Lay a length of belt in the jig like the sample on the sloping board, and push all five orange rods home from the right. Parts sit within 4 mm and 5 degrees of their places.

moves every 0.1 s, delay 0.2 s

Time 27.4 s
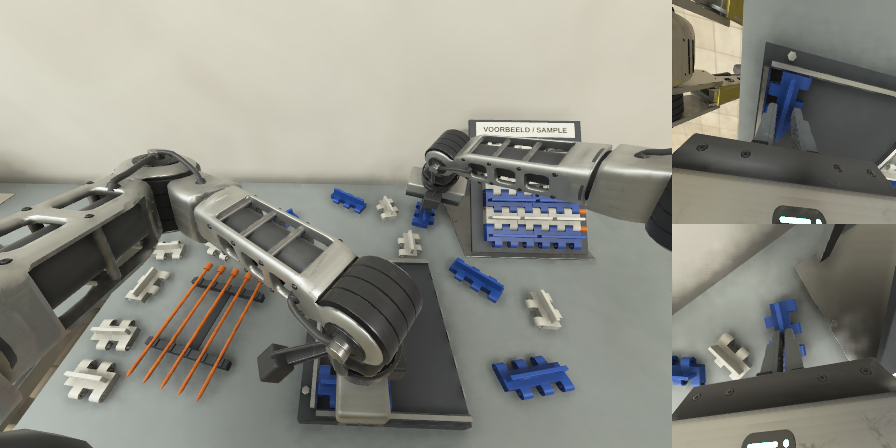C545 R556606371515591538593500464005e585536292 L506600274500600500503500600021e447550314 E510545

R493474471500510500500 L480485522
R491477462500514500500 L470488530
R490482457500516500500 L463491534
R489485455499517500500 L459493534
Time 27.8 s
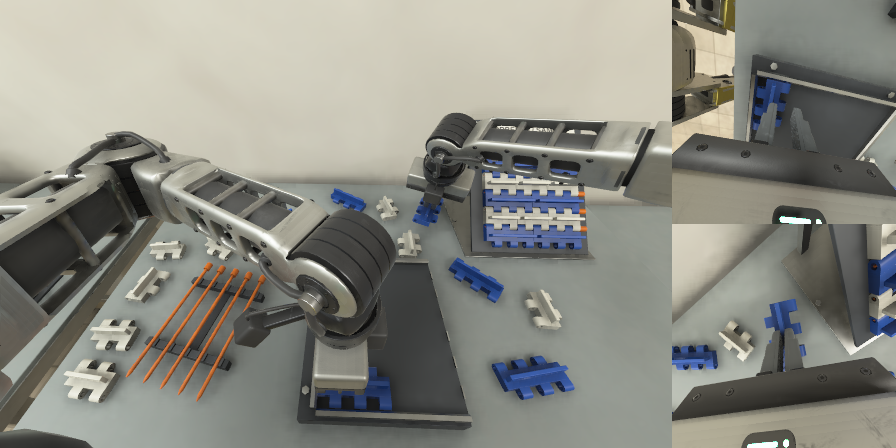C545 R553595359520591536587500450005e591528289 L497593283500600500503500600021e433544314 E510545

R489488454499517500500 L457495531
R489491453499517500500 L455497528
R489493453500517500500 L452499525
R488494453500517500500 L450499521e449490462
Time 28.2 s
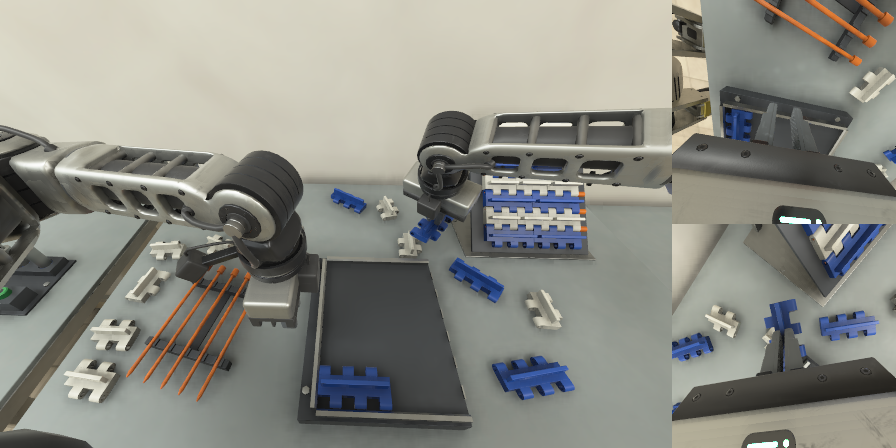C545 R549590339528591530572500430005e594524287 L479590297500600500503500600021e407541305 E510545

R488495453499517500500 L449500516e454490458
R488496453499517500500 L448502512e459492454
R488498453499517500500 L447504507e463492450
R488499453499517500500e489495506 L446504503e467490448
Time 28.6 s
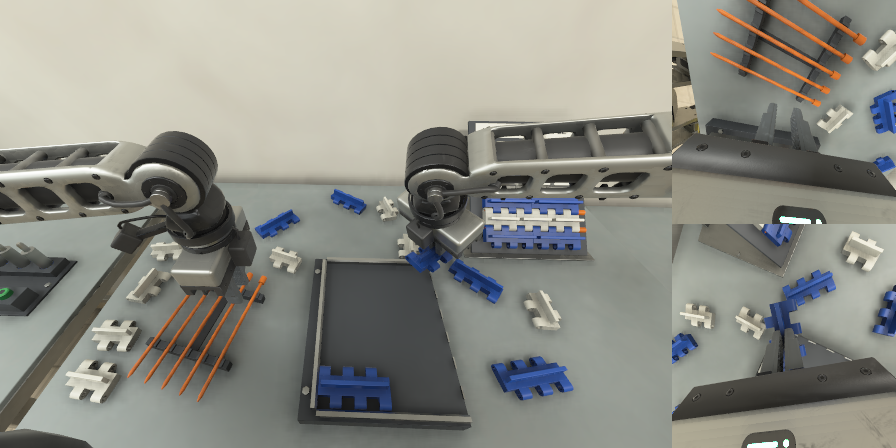C545 R544588318535591522551501414005e592523288 L456591304500600500503500600021e386538286 E510545

R487500453499517500500e486489506 L446505498
R488501453499517500500e482486506 L447506493
R488502452499517500500e481489507 L448508489
R488503453500517500500e480496508 L449510487
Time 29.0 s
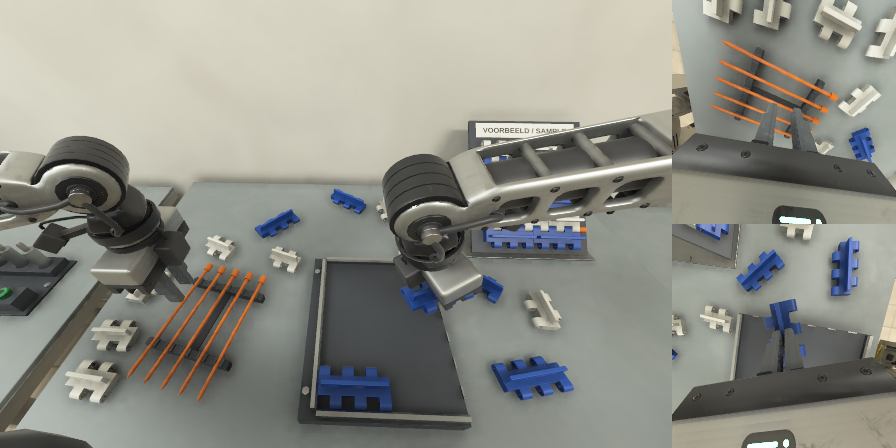C545 R538587298539591512528500404005e587519290 L432593303500600500503500600021e374533261 E510545

R488506457500516500500e480502508 L453512485
R489507462499515500500 L458514485
R492508471499511500500 L469516487
R495509480500507501500 L480516491
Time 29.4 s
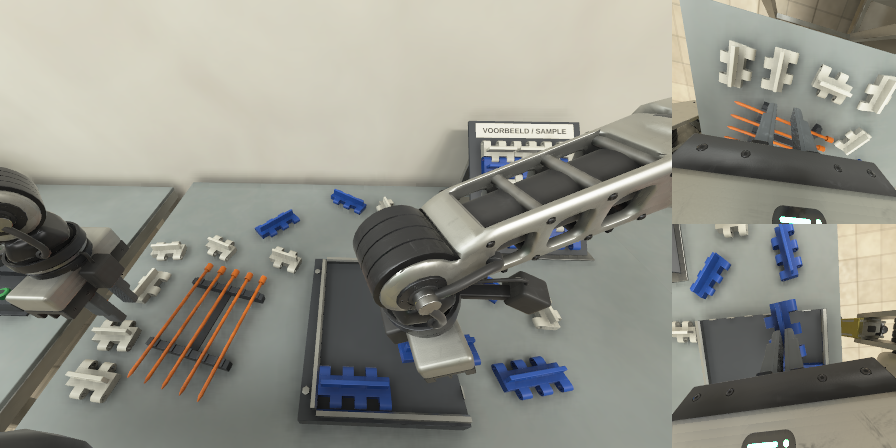C545 R534590279541591502504500400005e578519293 L411598297500600500503500600021e371527239 E510545

R497507490500504501500 L490511496
R499504497 L497506499
R500502500
hold
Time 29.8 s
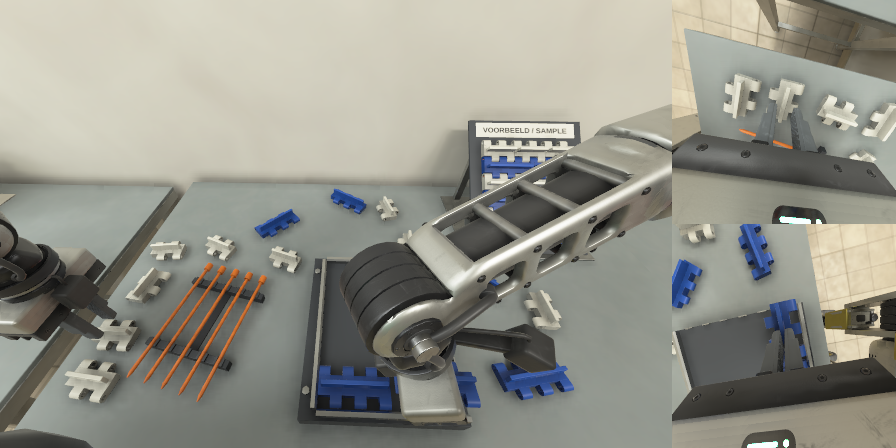C545 R532592273541591499497500400005e575522295 L406604295500600500503500600021e372525235 E510545

R500500500
hold
R500501500
R500504500500500499500 L500503500
R500508500 L500506500499501500500
R500510500 L500506500
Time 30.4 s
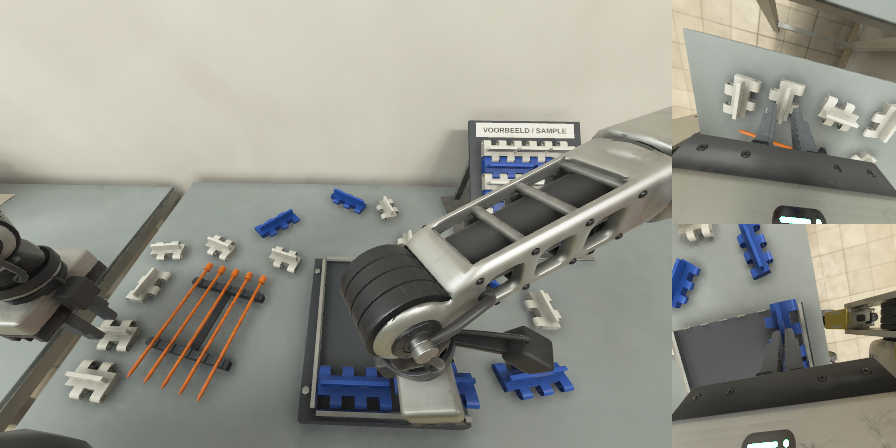C545 R532594273541591499497500400005e575522295 L406604295500600500503500600021e372525236 E510545

R500510500 L500506500500500500500
R500508500 L500506500
R500506500 L500505500
R499505500 L500505500
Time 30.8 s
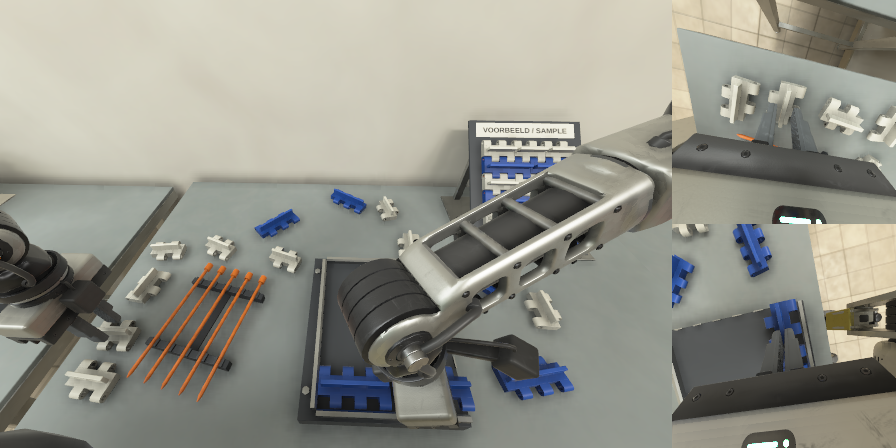C545 R532598273542591499497500400005e574525295 L406607295500600500504500600021e371525237 E510545

R498504500 L500505500
R499505500 L500504500
R500505500 L500503500
R500504500 L500502500
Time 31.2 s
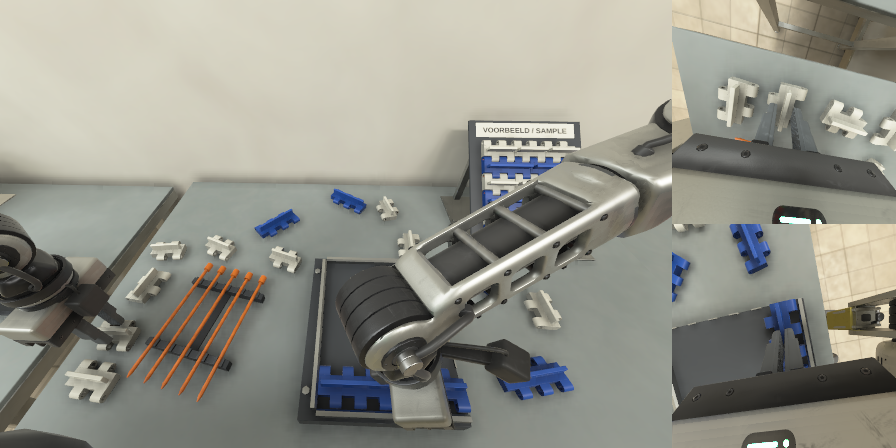C545 R532600273542591499497500400005e573526296 L406609295500600500504500600021e371526238 E510545

R500503500 L500502500
hold
hold
hold
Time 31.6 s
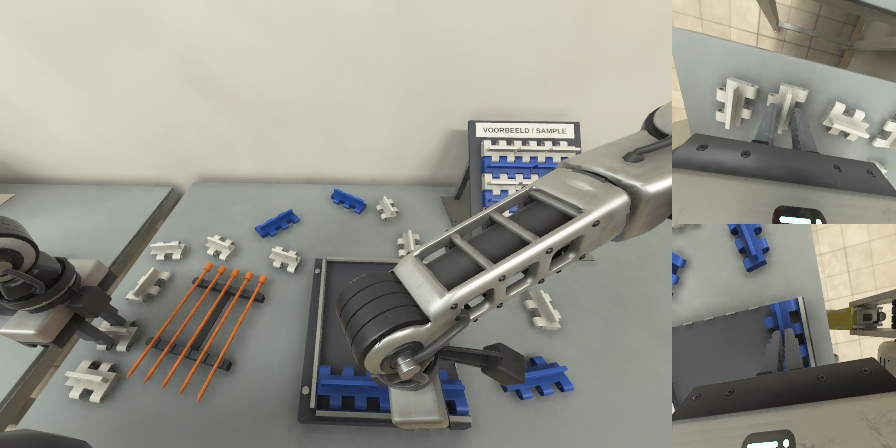C545 R532601273541591499497500400005e573527296 L406610295500600500504500600021e371526239 E510545

R501501500500500500516 L500500500500500500479
hold
hold
hold
R500498500 L500497501
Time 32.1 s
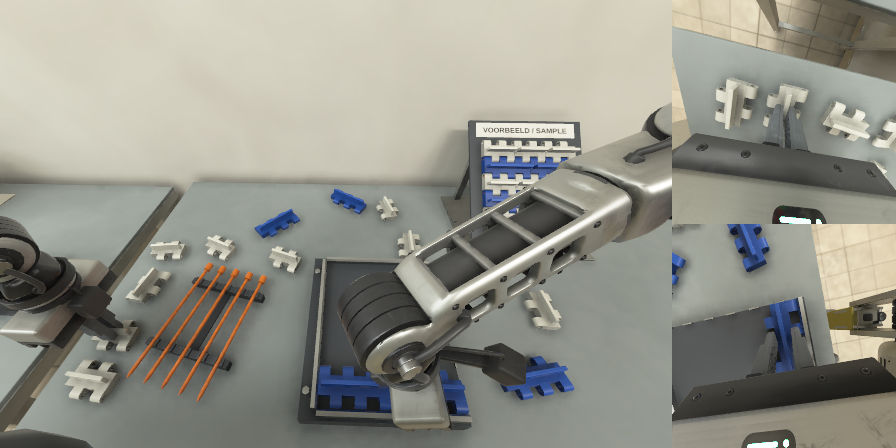C545 R532601273541591499497500400021e574527296 L406610295500600500504500600005e371526239 E510545

R500496500 L501491501
R500491500 L509483505
R500486500 L520477511
R503482504500499501500 L531477517
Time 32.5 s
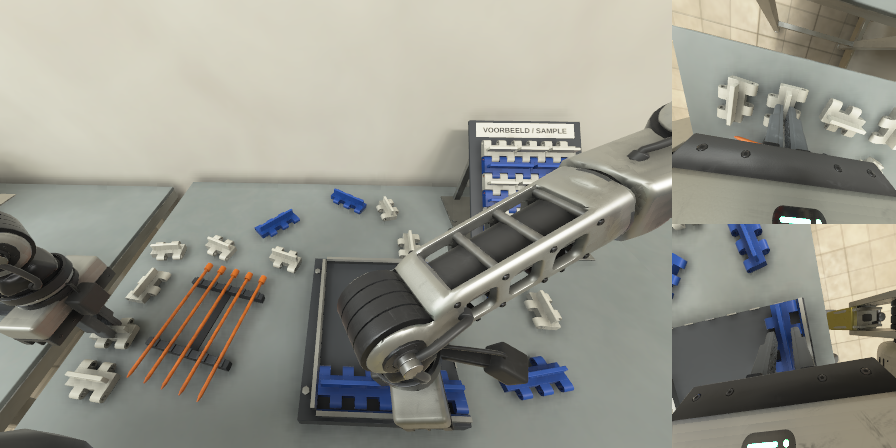C545 R532599273541591499497500400021e574526295 L408606296500600500503500600005e371526239 E510545

R507479509500497503500 L540480521
R513479514500494504500 L546483521
R518482519500492506500 L549486518
R521485521499491507500 L551488514
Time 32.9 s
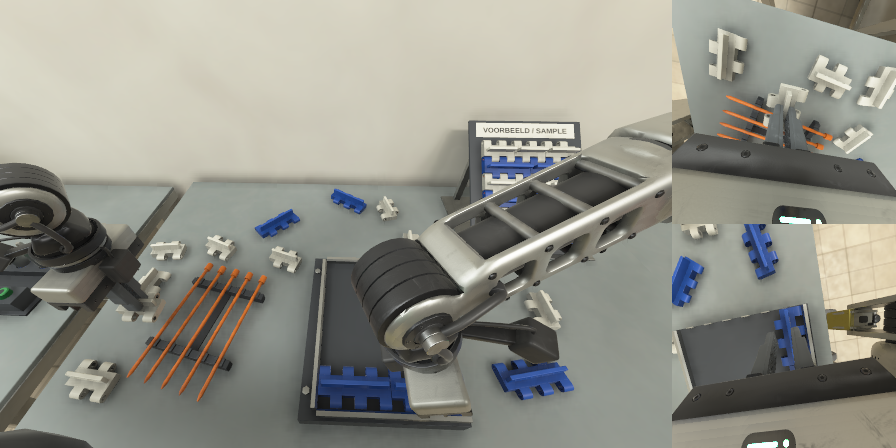C545 R535591277538593501502500400021e582520292 L424597304500600500504500600005e372531255 E510545

R523489520499491507500 L552490511e521508555
R523491517499491507500 L553492507
R524493515499490507500 L553493501
R525495513499490507500 L553495496
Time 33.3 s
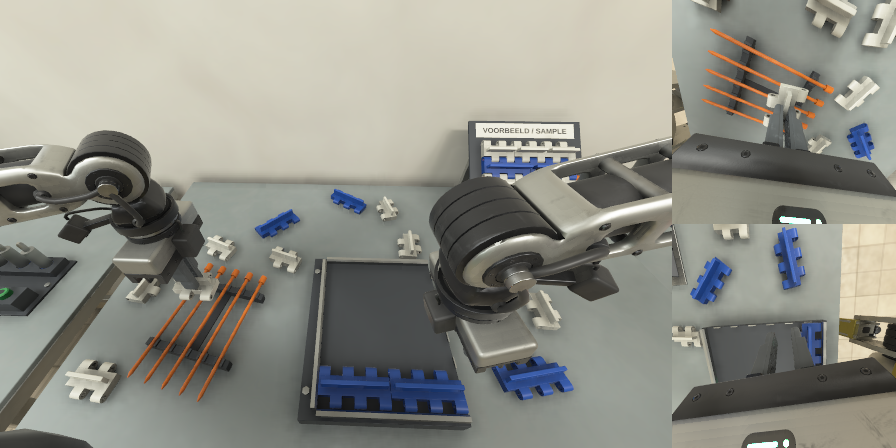C545 R545586285527596504516500401021e601518281 L447592309500600500504500600005e381536280 E510545

R526496511498490507500 L553496491
R527497509498490507500 L552497486e541504540
R528499507498491507500 L550498481e546502536
R528500505498491507500 L548499476500499500500
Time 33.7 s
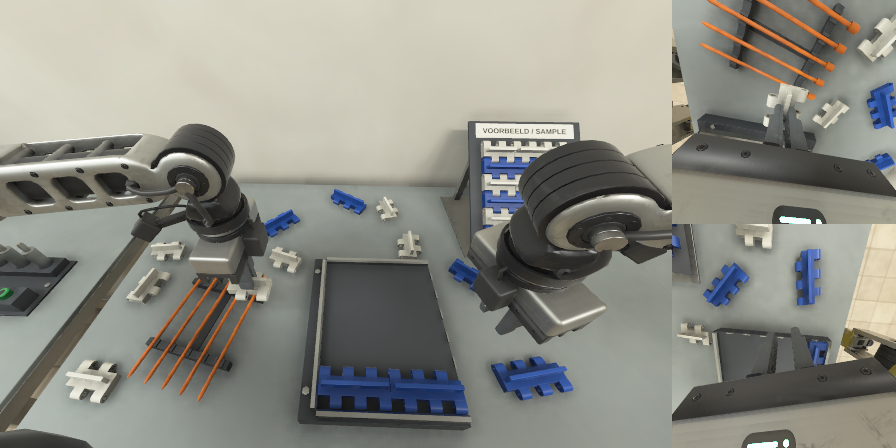C545 R556584290515599505531500405021e616520265 L470590305500600500504500600005e399539300 E510545

R527501503497491507500 L546501472
R525502501497492506500 L543503470
R521504499498493504500 L539504469500500499500
R516505499498495503500 L532505472
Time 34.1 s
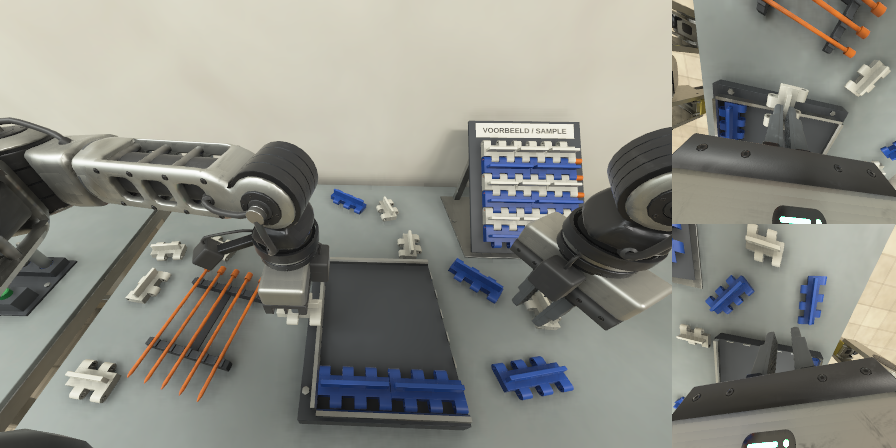C545 R568584292504600502543500410021e625524249 L491591294499600500503500600005e422541312 E510545

R511506499498496502500 L524507478
R506505500 L514506486
R503503500 L506504494
R500502500500500500500 L502503498
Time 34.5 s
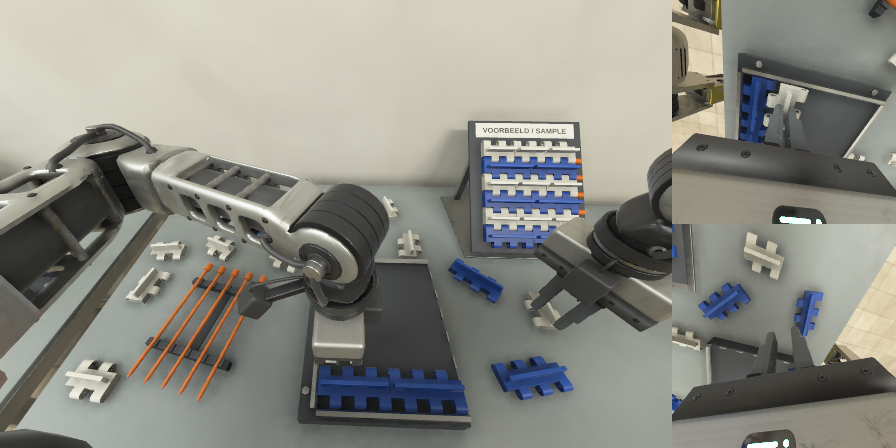C545 R574586291500600500548500412021e627526243 L502593284500600500503500600005e437544315 E510545

hold
R500500500
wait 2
L499505500
L499510500
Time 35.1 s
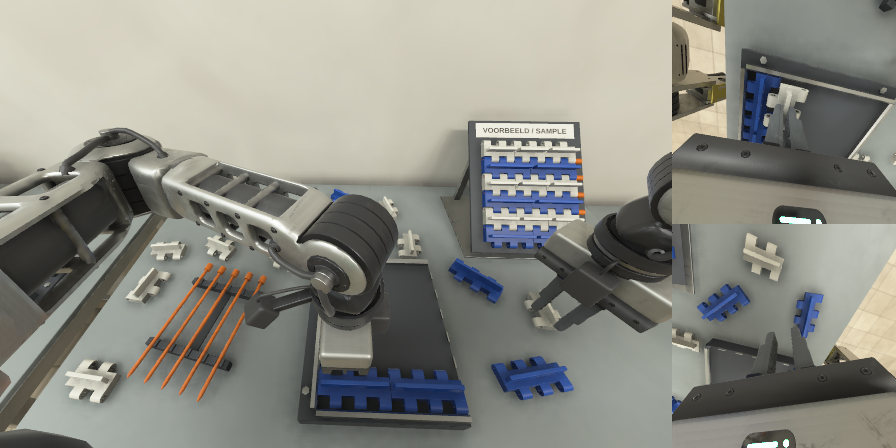C545 R574587291500600500548500412021e627527243 L502594283500600500503500600005e438545315 E510545

L500511500
L500509500
L500508500
L500506500
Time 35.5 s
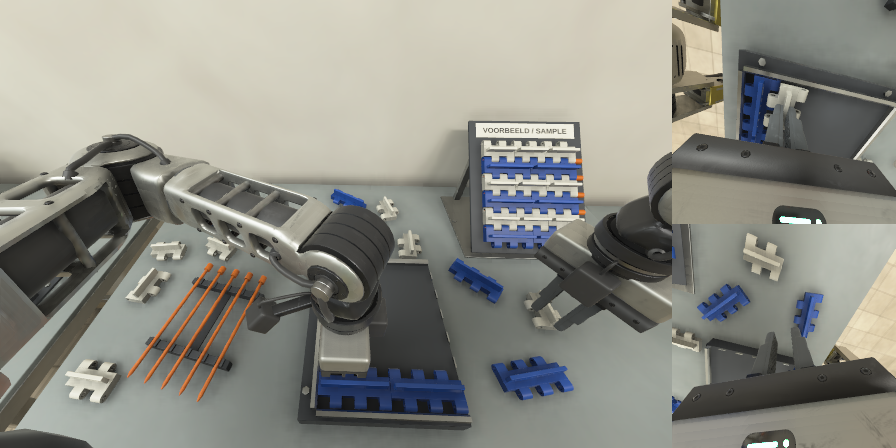C545 R574587291500600500548500412021e627527243 L502598283500600500503500600005e437547314 E510545

L500505500
L500504501
L500505501
L500505500
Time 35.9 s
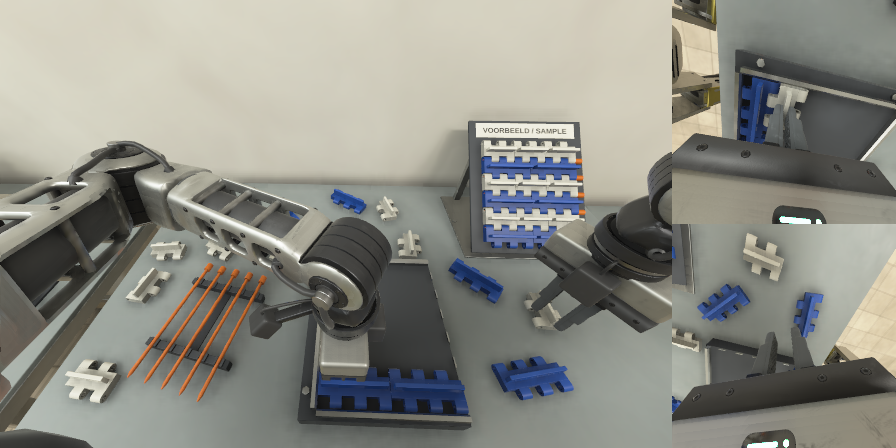C545 R574587291500600500548500412021e627527243 L502601283500600500503500600005e437548314 E510545

L500504499
L500503500
L500502500
hold
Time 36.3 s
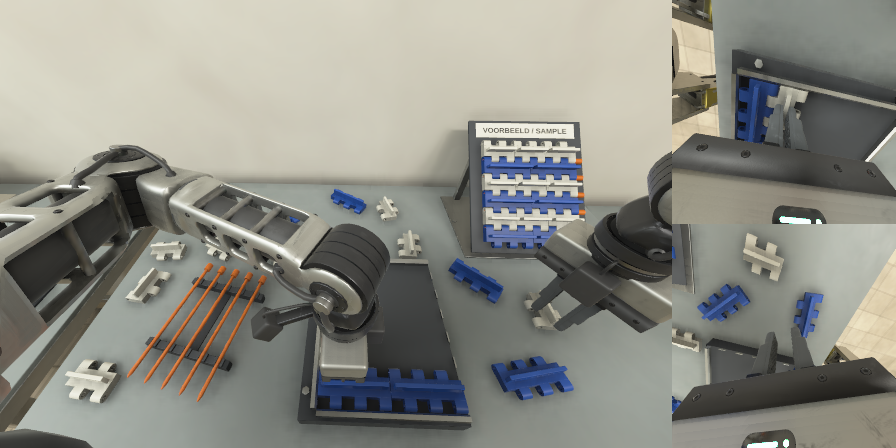C545 R574587291500600500548500412021e627527243 L502603283500600500503500600005e437549314 E510545

hold
L500501500500500501516
hold
L500501500
hold
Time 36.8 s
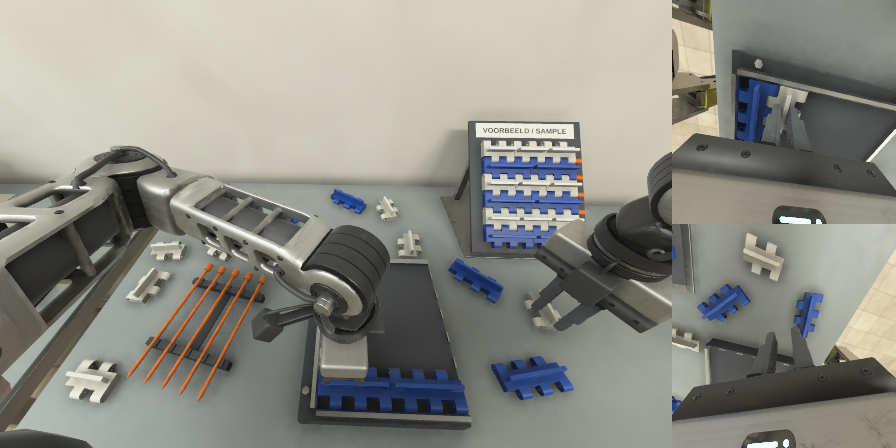C545 R574587291500600500548500412021e627527243 L502603283499600500503500600021e437549314 E510545

R498498501 L500497500
R496495502500501501500 L500491500
R488493505500503501500 L497485502500499500500
R478492509500505501500e491489523 L493480505500497500500
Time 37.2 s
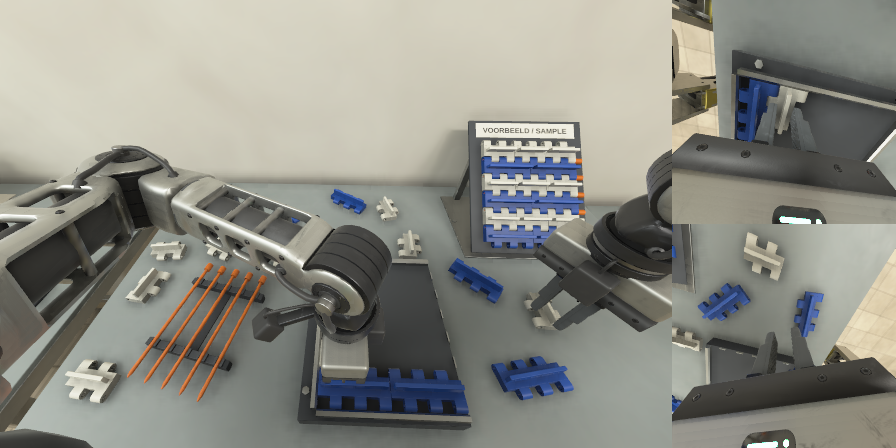C545 R573586292500600500548500412021e627526244 L502601283499600500503500600021e437549314 E510545

R468493513499508501500e486489534 L484480511500493500500
R461494517499510502500e481492540 L473483517499487500500
R457496518499510503500e477493541 L465488521500483500500
R456498519499510503500e475494539 L462492522500483500500
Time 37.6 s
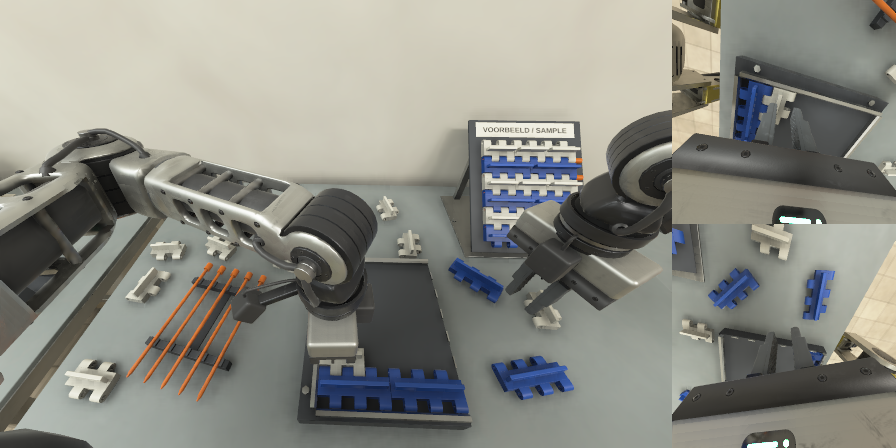C545 R560582297498600499537500407021e621522258 L495593288500600499491500600021e428544313 E510545

R456499519500511503500 L461493522500483500500
R456500519500511503500 L461495521500482500500
R456501518500510503500 L461497520500482500500
R457502518500510503500 L460499519500482501500
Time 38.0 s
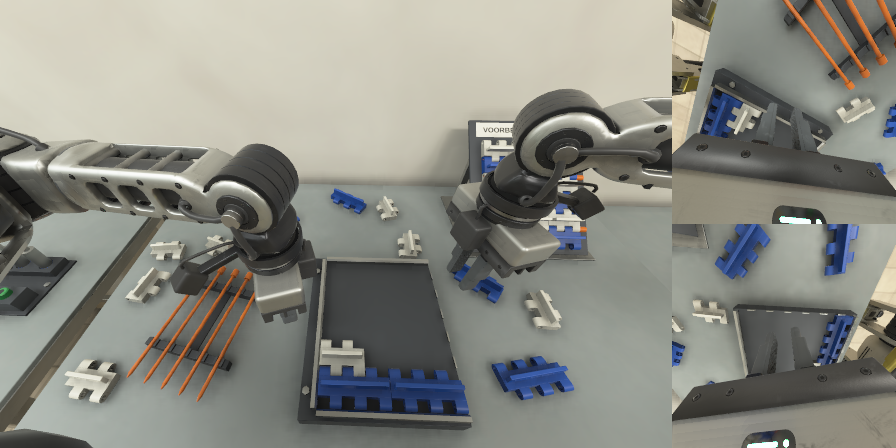C545 R540582306494600498522500402021e608520275 L478589298500600500465501594021e406540305 E510545

R457503519500511503500 L460499518500482501500e464491470
R456503519500511503500 L460500517500483500500
R457504519500510503500 L459501516500483500500
R457506519501510503500 L459502515500482500500
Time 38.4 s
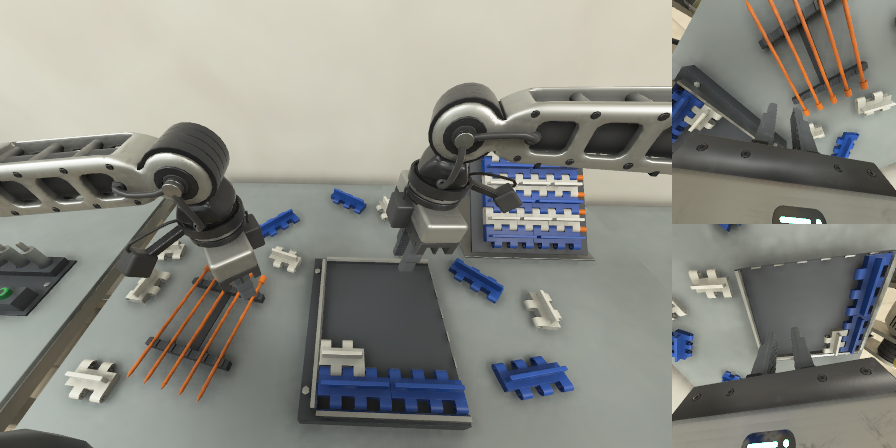C545 R521583314489599499505500400021e593521287 L460589306500600499441501581021e389537291 E510545

R457507519501511503500e461501517 L459502514501482501500
R457507519501511503500e462502514 L458503512501482501500
R458509519501510503500 L457505511500482500500
R458511519501510503500 L457507511500482500500
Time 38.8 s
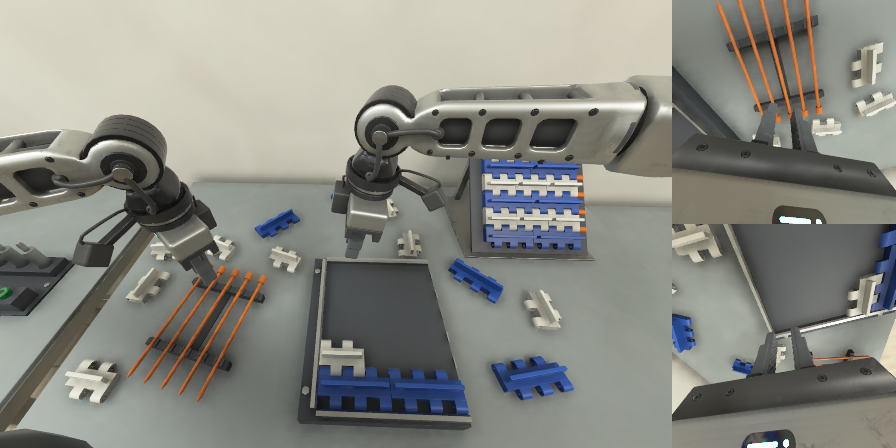C545 R501586322485599501489500401021e576523295 L442590312500600500421500561021e379535276 E510545

R459513519501510502500 L458508510500483500500
R460516518501510502500 L457509509500483500500
R463519517501509502500 L458512508500483500500
R469522514501507502500 L460516507500484501500
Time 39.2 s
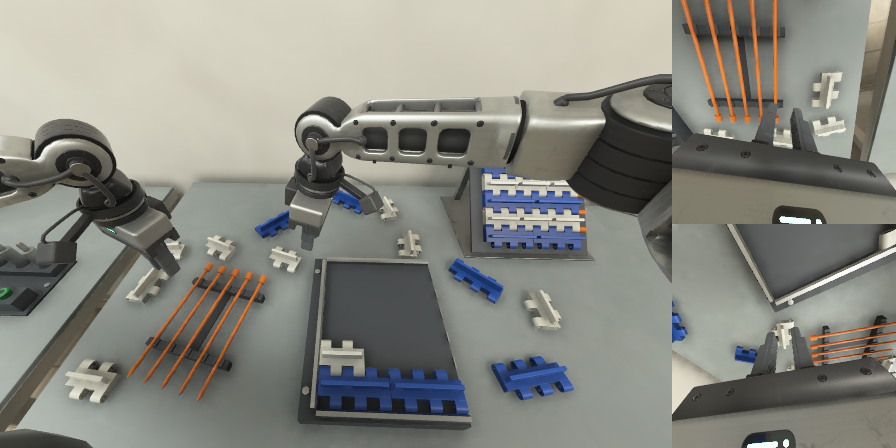C545 R483592330482598504474500404021e557528298 L422594316501600500407501538021e374533263 E510545

R479522511501505502500 L468518505500487501500
R489520507501503501500 L479518503501491500500
R495514503 L489515501501495500500
R498508501 L496509500
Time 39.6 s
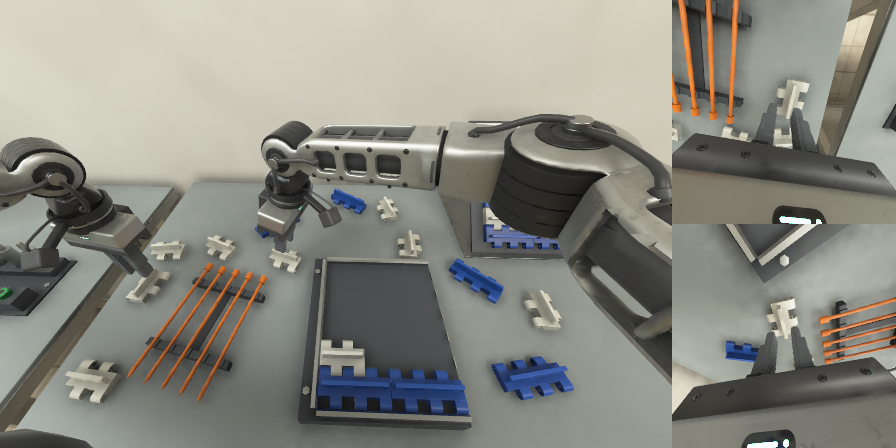C545 R473601335481598507466500406021e546535297 L408601318501600500402501518021e373532257 E510545

R500504501 L499503500
hold
hold
hold
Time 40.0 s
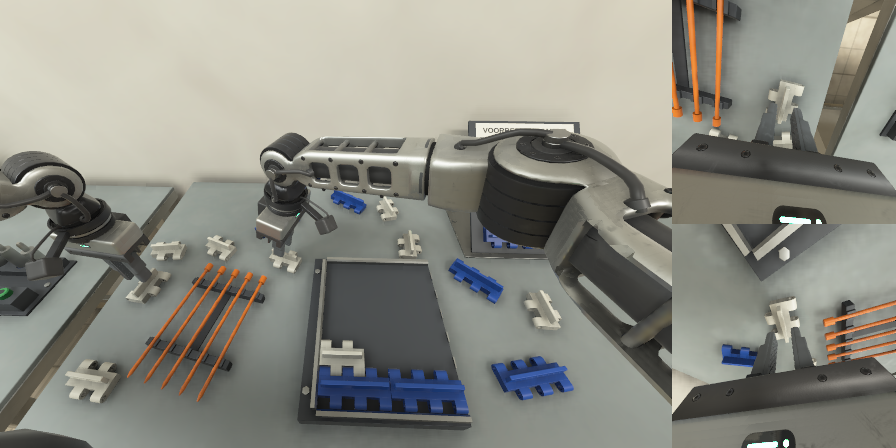C545 R472603335481598507466500406021e545536297 L407604318500600500401500517021e372532257 E510545

R500505500500501500500
R500511500501502501500
R500512499
R501510499500500500500
R500508500
